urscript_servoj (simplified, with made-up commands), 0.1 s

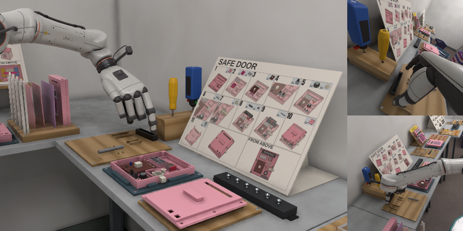R joints 25 42 59 -73 106 95, 617 -435 52, 14 -21 -97, -80 -60 1, 77, tips 21 -1 177, 21 133 178, 9 61 105, -14 58 93, -30 55 85. Torso joints 285. Base. Camera -509 -517 362, 97 -2 -25, -2 -100 1
servoj([0.4328, 0.7364, 1.0379, -1.2733, 1.8482, 1.6558])
rq_move(112)
set_thumb([0.021, -0.001, 0.177])
set_index([0.021, 0.133, 0.178])
set_middle([0.009, 0.061, 0.105])
set_ring([-0.014, 0.058, 0.093])
set_little([-0.030, 0.055, 0.085])
set_torso([0.285])
set_base([0.000, 0.000, 0.0000])

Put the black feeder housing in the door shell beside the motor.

servoj([0.4349, 0.7483, 1.0258, -1.2731, 1.8468, 1.6548])
set_little([-0.030, 0.055, 0.084])
